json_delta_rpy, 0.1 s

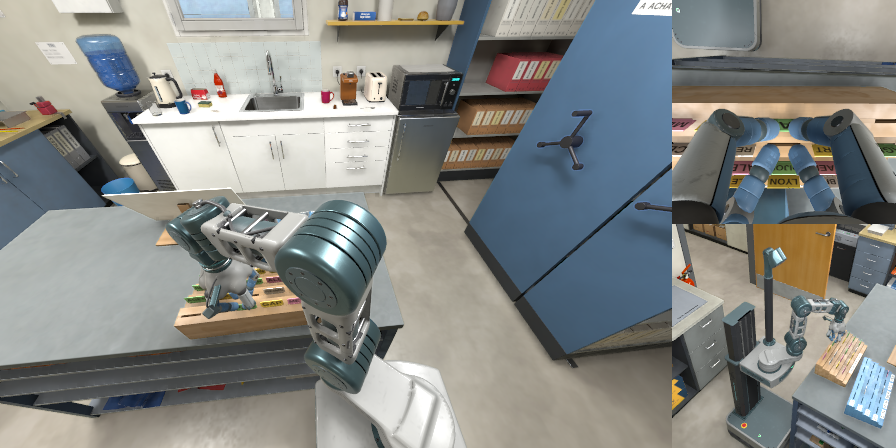R 327 376 154, 0 0 -100, 68 74 0, 21, tips 0 -20 157, 20 0 158, 0 20 157, -20 0 157. Base. Camera 22 156 703, 71 -6 -70, -9 -100 0

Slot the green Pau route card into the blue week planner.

{"arm": {"position": {"x": -0.1, "y": -0.3, "z": -5.1}}}
